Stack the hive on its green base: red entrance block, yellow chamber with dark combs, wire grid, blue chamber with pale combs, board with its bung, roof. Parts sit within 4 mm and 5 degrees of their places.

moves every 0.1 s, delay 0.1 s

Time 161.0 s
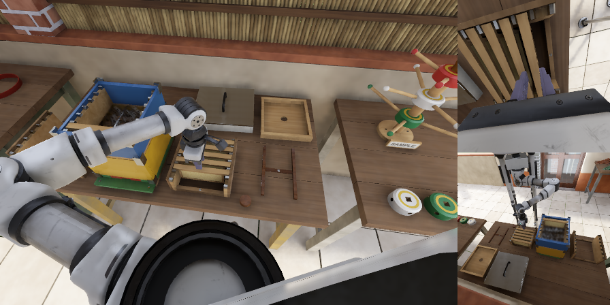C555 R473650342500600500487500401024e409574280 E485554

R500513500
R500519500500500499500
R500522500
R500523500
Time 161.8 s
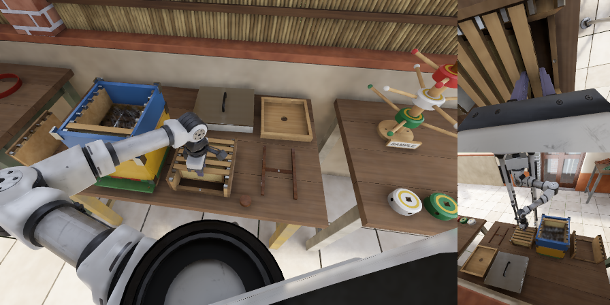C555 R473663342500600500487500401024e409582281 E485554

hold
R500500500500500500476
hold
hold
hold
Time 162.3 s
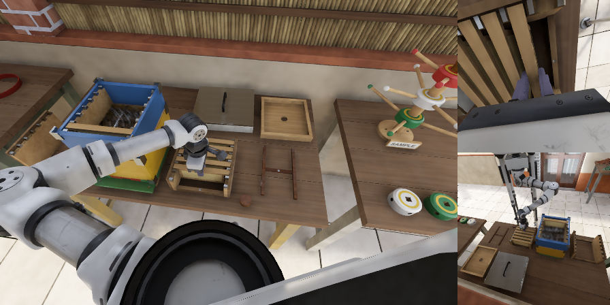C555 R473663341500600500487500401019e409582281 E485554

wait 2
R500493501
R500483501
R500469500501500500500
R500458499
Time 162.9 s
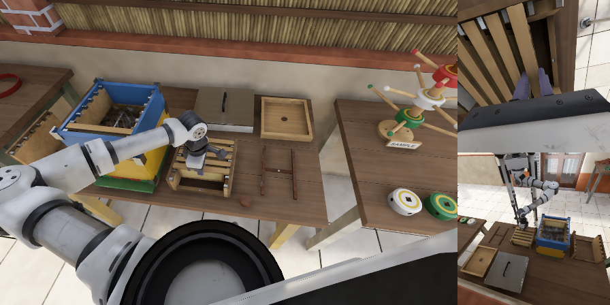C555 R473659342500600500487500401019e409578280 E485554

R500449499
R499444500
R496443501e500473493
R493443501e501475492
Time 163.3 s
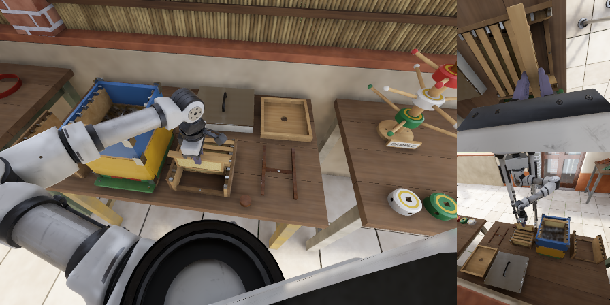C555 R473637342500600501487501401019e408566277 E485554

R490444501
R489444502
R489444503
R487445503
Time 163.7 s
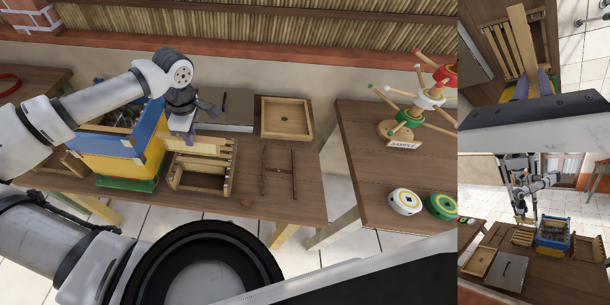C555 R468613342501600501487501401019e409555273 E485554

R480448504
R472454506
R461467509
R451480511
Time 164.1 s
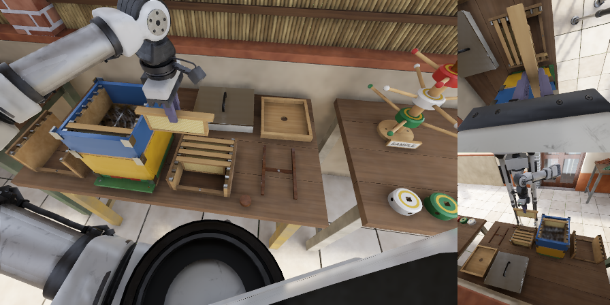C555 R459592345501600501487501401019e409549269 E485554

R445491513
R444497513
R444499513500500501500
R444499513
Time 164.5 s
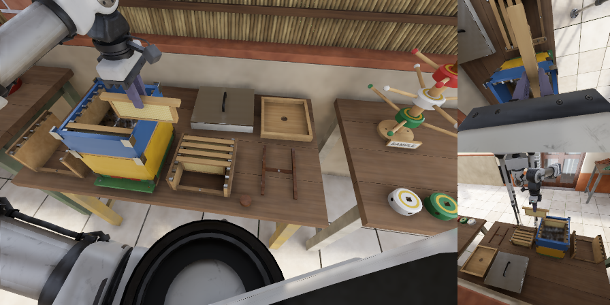C555 R437589350501600500487500401019e408551265 E485554

R443500513
R444501513
R449503512
R458505510
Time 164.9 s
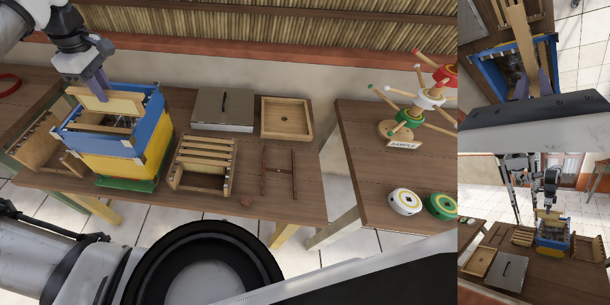C555 R413588355501600500487500401019e408553267 E485554

R475508506
R490509503
R498506501
R500502501
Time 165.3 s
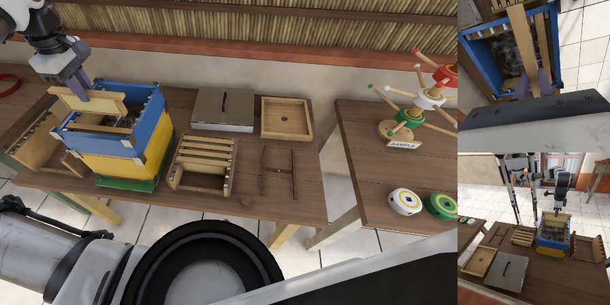C555 R404592357500600500487500401019e408554268 E485554

hold
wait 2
R501507500500499501500
R501516500
R500529500500500503500
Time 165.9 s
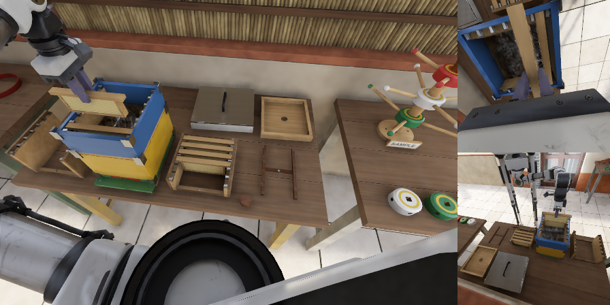C555 R404594357499600500487500401019e407556268 E485554

R499538500500500504500
R499536500500500503500
R499529500501500502500
R500518500
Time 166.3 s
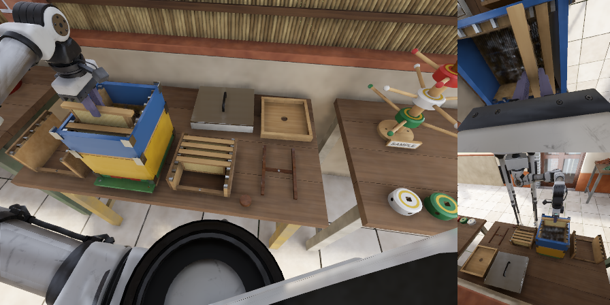C555 R404608357495600500487500401019e406562266 E485554

R500512500
R501508500
R502508500
R502507499499500499500
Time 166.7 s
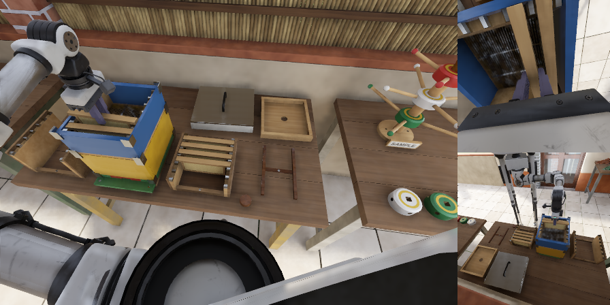C555 R404613357494600501487501401019e405564266 E485554

R501506500499500497500
R500507500500500496500
R500508501500500496500
hold
